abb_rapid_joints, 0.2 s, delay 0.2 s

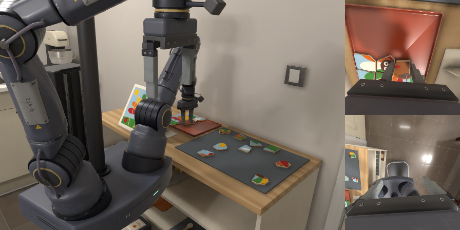R joints -24 11 16 67 -20 115 34, 353 -129 454, 0 0 -100, 0 -100 0, 110. L joints 94 27 -17 87 18 49 -133, -58 661 28, 0 0 -100, -27 -96 0, 44. Torso joints 535. Base. Camera 644 -571 587, -51 79 -35, 84 55 2
T_ROB_R: MoveAbsJ [-24.2,11.0,16.5,67.0,-20.0,114.6,34.4], vmax, fine, tool0;
T_ROB_R: g_MoveTo 110.0;
T_ROB_L: MoveAbsJ [93.5,27.2,-17.1,86.5,18.0,49.1,-132.5], vmax, fine, tool0;
T_ROB_L: g_MoveTo 43.7;
Set_torso [535.3];
Set_base [0.0,0.0,0.0];

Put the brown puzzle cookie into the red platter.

T_ROB_R: MoveAbsJ [-24.2,11.0,16.5,67.0,-20.0,114.6,34.3], vmax, fine, tool0;
T_ROB_L: MoveAbsJ [93.5,27.4,-17.1,86.5,18.0,48.9,-132.4], vmax, fine, tool0;
T_ROB_L: g_MoveTo 58.7;
